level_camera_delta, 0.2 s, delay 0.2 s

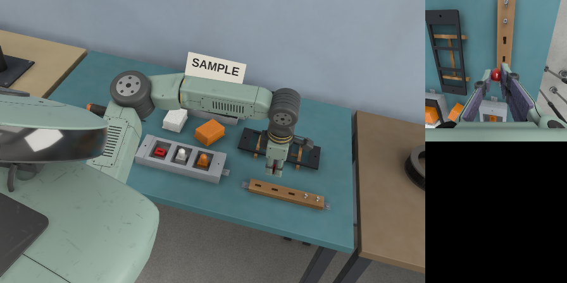R 249 794 719, 12 98 14, -23 16 -96, 17. Base. Camera 894, 7 70 71, 100 -10 0

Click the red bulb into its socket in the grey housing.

R384482539511500490483 B500500500
